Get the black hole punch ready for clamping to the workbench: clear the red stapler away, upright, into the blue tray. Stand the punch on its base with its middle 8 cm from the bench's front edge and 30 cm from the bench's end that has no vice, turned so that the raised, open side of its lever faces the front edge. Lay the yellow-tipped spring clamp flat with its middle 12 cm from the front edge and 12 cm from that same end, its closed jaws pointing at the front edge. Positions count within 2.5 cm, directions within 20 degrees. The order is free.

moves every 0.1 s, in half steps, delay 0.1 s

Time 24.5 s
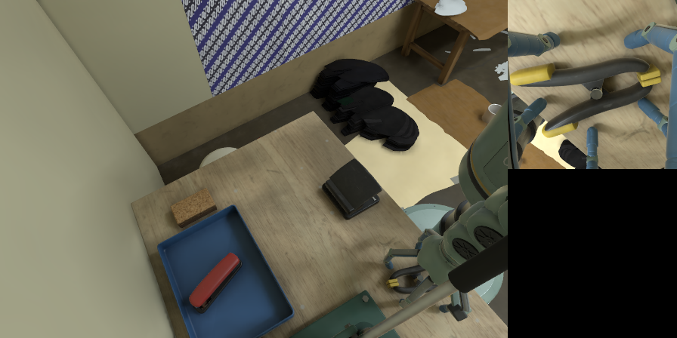C559 R571692286500600500456500590117t500435692i561480691m538552692r462552691l439480691e580563274

hold
Rt500505500i497501500m498498500r502498500l503501500
Rt500511500i492503500m495493500r505493500l508503500
Rt500513500i488504500m493490500r507490500l512504500
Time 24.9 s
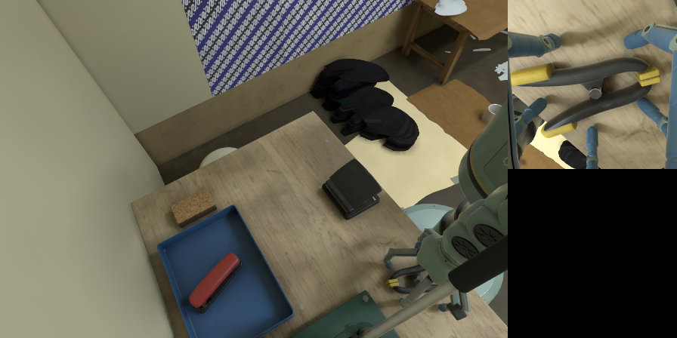C559 R571692286500600500456500590108t500441692i558481691m536549692r464549691l442481691e580563274

Rt500508500i488504500m493490500r507490500l512504500
Rt500506500i489504500m493490500r507490500l511504500
Rt500509500i489504500m493490500r507490500l511504500
Rt500512500i501500500m501501500r507490500l511504500
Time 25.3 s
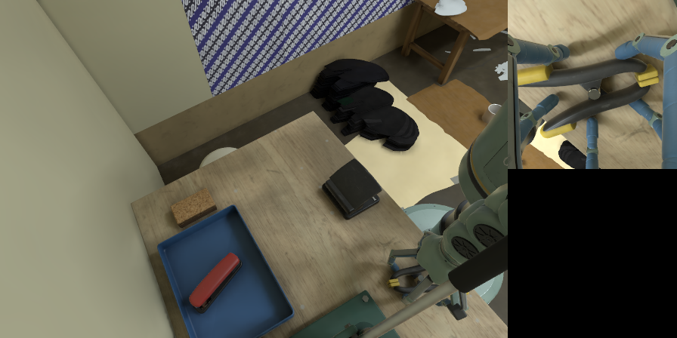C559 R571692286500600500456500590082t500453692i547485692m529540692r474536691l458486691e580563274

Rt500511500r507490500l511504500
Rt500512500r507490500l511504500
Rt500512500r504495500l511504500
Rt500504499i493502499m496494499r504495498l504501499
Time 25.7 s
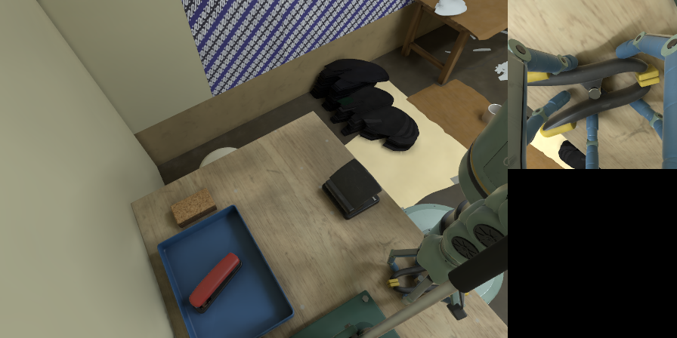C559 R571692286500600500456500590070t500464693i549484692m530542692r479529692l472491691e580563274

R500500500t500511496i482506497m488483497r512484494l511504496
Rt500520493i472509494m481474493r519475489l520507491
Rt500523493i470510494m481474493r520473489l521507492
Ri471509494r519474489l511504495
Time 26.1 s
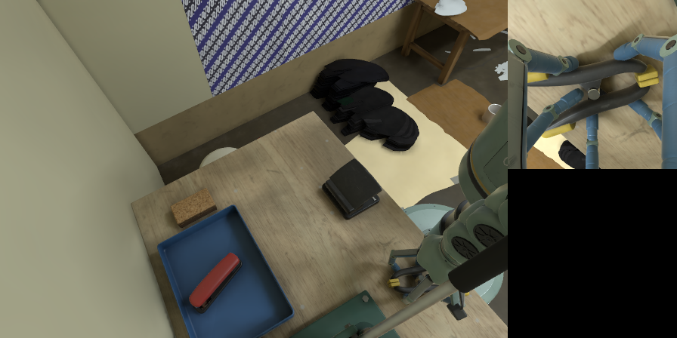C559 R571692286500600500456500590066t500465692i546485691m528539691r480528691l491497684e580563274

Rt500522493l503501499
hold
hold
R498478501
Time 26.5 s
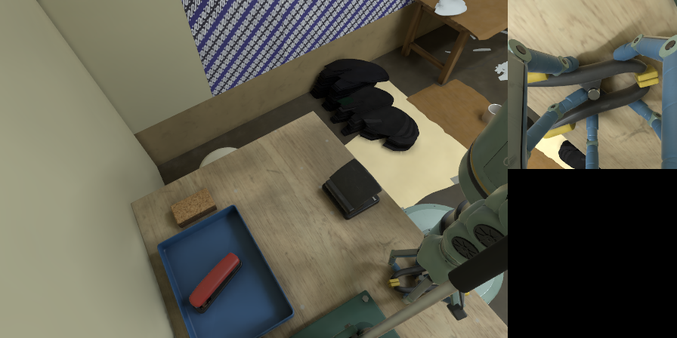C559 R571692286500600500456500590066t500465691i545485691m528539691r480528691l491497684e580563274

R497454502500498500500
R493432510500486500500
R484422522502474499500
R475428536502458499500e502434536
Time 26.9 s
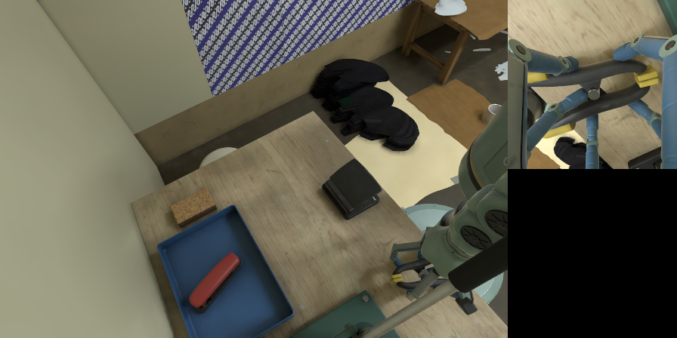C559 R569678288499600500447500585066t500465691i545485691m528539691r480528691l491497684e579549280

R472444549502448499500e512456529
R469458556502442499500m481476493l503502499e504474529
R465468554502442499500m481476493l503502499e488480534
R465476554502442499500m481476493l503502498e479484538
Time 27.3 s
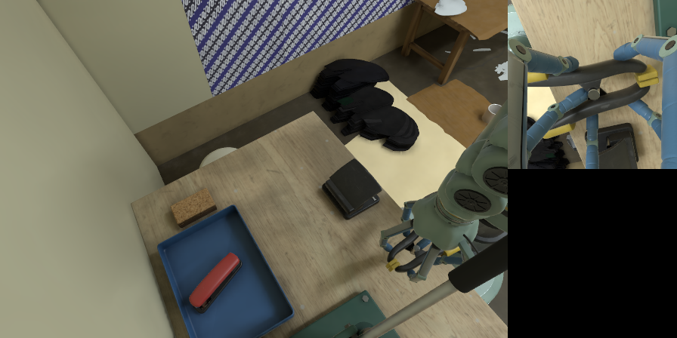C559 R563668299500600500418500557066t500465691i545485691m528539691r480528691l491497684e579541287

R467480552502440499500m481476493l503502498e475488539
R465484554500440500500m481476493l503502498e474490542
R464488552500442500500m481476493l503502499
R465490549500442500500m480476493l503502499
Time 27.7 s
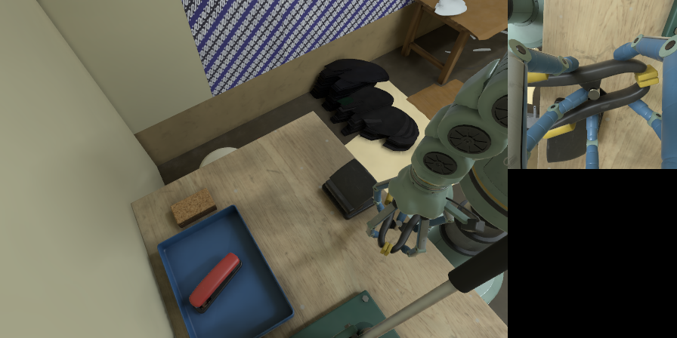C559 R556665311501600500401501516066t500465691i545485691m528539691r480528691l491497684e573539296

R465490549501440502500m480476493l503502499
R465492549500440503500m480476494l503502499
R466494551498442501500i472510494m480477494l503502499
R467496552500442500500i472510494m480477493l503503498
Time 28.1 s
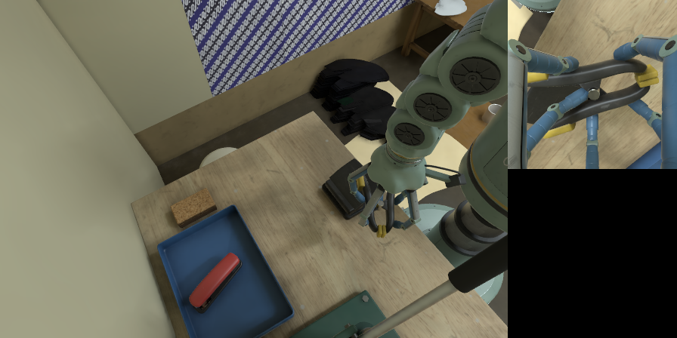C559 R548663322500600500404500472066t500465691i545485691m528539691r480528691l491497684e566537308

R466498551501442502500i472510494m480477493l503503498
R465498549501442502500i472510494m480477494l503503499e473500548
R466500551501440502500i472510494m480477494l503503499e473502550
R467500552500440500500i472510494m480477494l503503499e474504552
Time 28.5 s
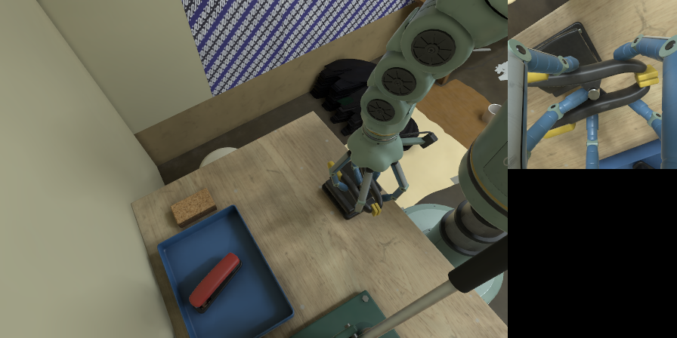C559 R540663334501600500430501429066t500465691i545485691m528539691r480528691l491497684e560537319

R466502551498442501500i472510494m480477493l503503498e475506554
R463502551500442503500i472510494m480477493l503503498
R464504552500442503500i472510494m480477493r519473489l503503498
R464504552500440503500i472510494m480477494l503503499
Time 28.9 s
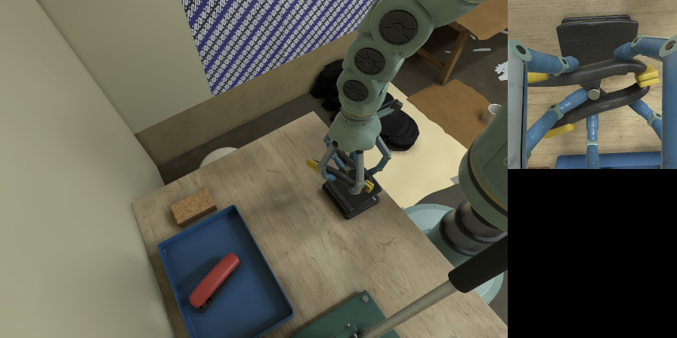C559 R534664344501600500461500408066t500465691i545485691m528539691r480528691l491497684e555539331

R464506552500440503500i472510494m480477494r519473490l503503499
R469510551501442502500i472510494m480477494r518473490l503503499
R466512551501442502500i472510494m480477494l503503498
R463514551500442503500i472510494m479477493r518473489l503503498
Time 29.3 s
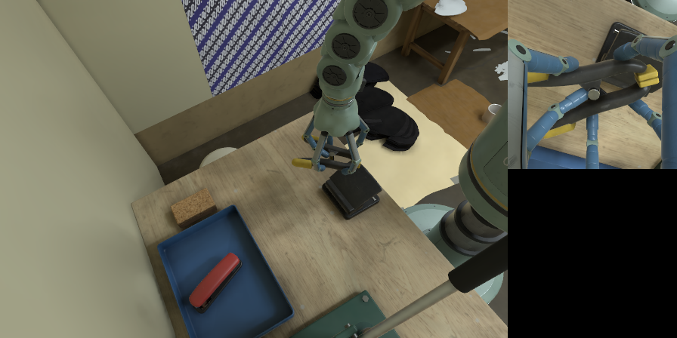C559 R526666357500600500511500401066t500465691i545485691m528539691r480528691l491497684e550542343

R467520550498442501500i472510494m479477493l503504498
R466526551498442501500i472510494m479477494r518473489l503504498
R466532551501442502500i472510494m479477494r518473489l503504498
R466544548500444503500i472510494m479478493r518473489l503504498
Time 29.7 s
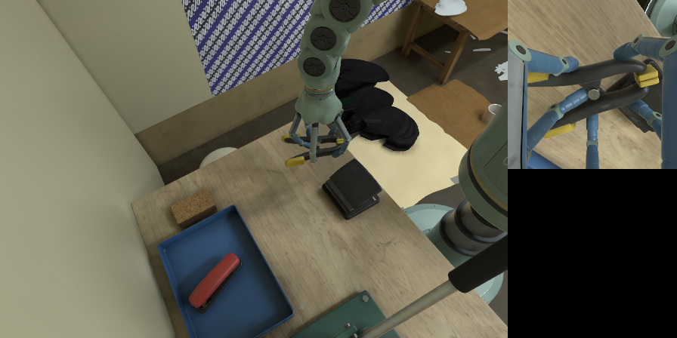C559 R520671366501600500547500412066t500465691i545485691m528539691r480528691l491497684e546549356

R471554544500448503500i472510494m479478493r518473489l503504498
R478562534500462503500i472510494m479478494l503504499
R486562521500476503500i472510494m479478494l503504499
R493540508500488503500i472510494m479478493r518473489l503504498
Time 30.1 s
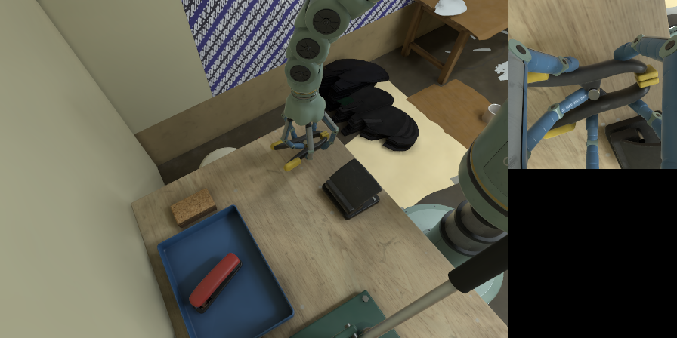C559 R515684374501600500571499430066t500465691i545485691m528539691r480528691l491497684e543562366

Ri472510494m479478494l503504498
Ri472510494m479478494r518473490l503504498
Ri472510494m479478494r518473490l503504498
R502504499i472510494m479478493r518473489l503504498
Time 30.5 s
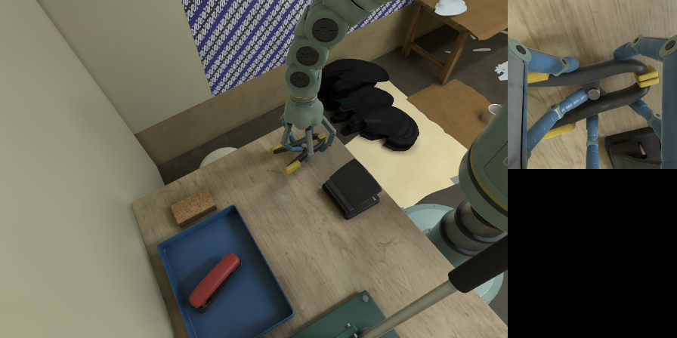C559 R514685375500600500572500431066t500465691i545485691m528539691r480528691l491497684e543563366

R502514499i472510494m479478493r518473489l503504498
R500526500i473510494m479478493r518473489l503504498
R500528500i473510494m479478493r518473489l503504498
R499520498i473510494m479478493r518473489l503504498
